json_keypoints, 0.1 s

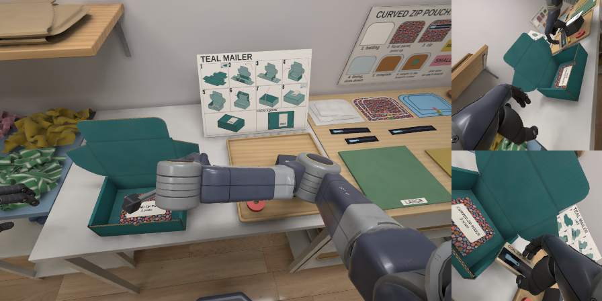R 410 28 940, 7 -25 -97, 98 21 2, 40, tips 15 18 124, 23 73 125, 6 74 127, -10 43 56, -22 42 51. L 363 421 975, 37 -9 -93, -68 65 -33, 48, tips 15 -15 124, 24 -78 126, 7 -78 125, -10 -41 66, -21 -39 59. Base. Head -7 49. Camera 111 -8 1411, 65 -8 -75, -12 -99 0
{"right": {"points": [401.4, 58.0, 1055.7, 380.4, 21.5, 939.4, 439.0, 34.0, 940.3], "thumb": [14.6, 18.4, 123.9], "index": [23.3, 72.5, 124.6], "middle": [6.3, 74.0, 126.5], "ring": [-10.4, 42.7, 55.9], "little": [-22.1, 42.1, 50.7]}, "left": {"points": [318.9, 432.0, 1086.6, 339.7, 443.5, 964.2, 386.0, 399.1, 986.7], "thumb": [14.9, -15.3, 124.5], "index": [23.8, -78.2, 125.5], "middle": [6.9, -78.2, 125.2], "ring": [-9.8, -40.6, 65.7], "little": [-21.3, -38.7, 59.3]}, "base": [0.0, 0.0, 0.000], "head": [-0.120, 0.849]}

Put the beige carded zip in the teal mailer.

{"right": {"points": [405.2, 120.4, 1055.2, 389.6, 87.5, 938.6, 434.1, 92.9, 939.8], "thumb": [15.5, 35.0, 120.9], "index": [22.5, 69.6, 124.4], "middle": [5.9, 58.1, 121.1], "ring": [-10.6, 42.8, 55.8], "little": [-21.5, 41.7, 50.9]}, "left": {"points": [318.6, 432.2, 1086.5, 339.4, 443.8, 964.0, 386.0, 399.1, 986.8], "thumb": [14.6, -15.1, 124.5], "middle": [6.8, -77.4, 125.3], "ring": [-9.9, -40.7, 65.8], "little": [-21.1, -38.6, 59.2]}, "base": [-0.2, 0.2, 0.000], "head": [-0.117, 0.848]}
